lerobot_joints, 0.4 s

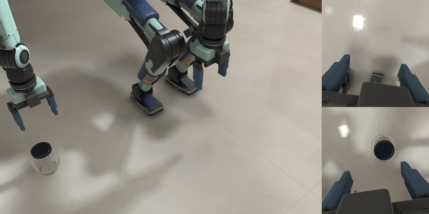R joints 72 62 8 93 -20 2 -53, 51 -526 228, 0 0 -100, 0 -100 0, 94. L joints -36 77 -21 89 -15 12 44, 294 -43 278, 0 0 -100, 0 -100 0, 94. Torso joints 42. Camera 862 -649 898, -60 44 -67, 61 79 -4
{"right_j1.pos": 72.0, "right_j2.pos": 61.9, "right_j3.pos": 8.1, "right_j4.pos": 92.5, "right_j5.pos": -19.8, "right_j6.pos": 2.5, "right_j7.pos": -52.6, "right_grip.pos": 100, "left_j1.pos": -36.1, "left_j2.pos": 77.5, "left_j3.pos": -21.5, "left_j4.pos": 89.5, "left_j5.pos": -15.1, "left_j6.pos": 12.4, "left_j7.pos": 43.9, "left_grip.pos": 100, "t1.pos": 41.9}

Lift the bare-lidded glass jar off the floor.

{"right_j1.pos": 72.2, "right_j2.pos": 62.3, "right_j3.pos": 8.2, "right_j4.pos": 92.2, "right_j5.pos": -20.2, "right_j6.pos": 2.4, "right_j7.pos": -52.3, "right_grip.pos": 100, "left_j1.pos": -36.9, "left_j2.pos": 76.3, "left_j3.pos": -21.8, "left_j4.pos": 90.9, "left_j5.pos": -14.7, "left_j6.pos": 12.4, "left_j7.pos": 43.6, "left_grip.pos": 100, "t1.pos": 35.0}
